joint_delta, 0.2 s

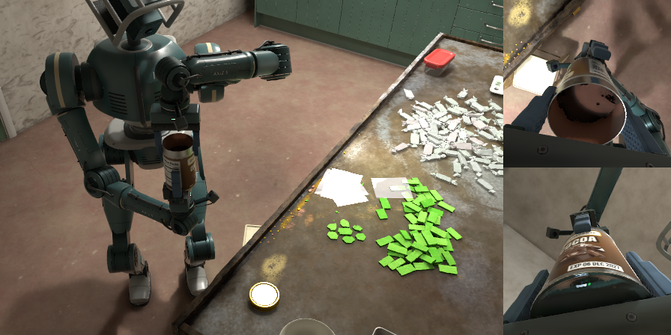R joints 36 -14 -50 58 19 89 -150, 432 85 307, -1 0 100, -98 18 -1, 96. L joints 122 27 -94 91 119 -99 58, 429 89 342, 0 -1 -100, -14 -99 1, 76. Torso joints 327. Camera 1391 68 1060, -76 16 -63, 19 98 2

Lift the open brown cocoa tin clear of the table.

R500500500501500500500500 L497502500503498503501491
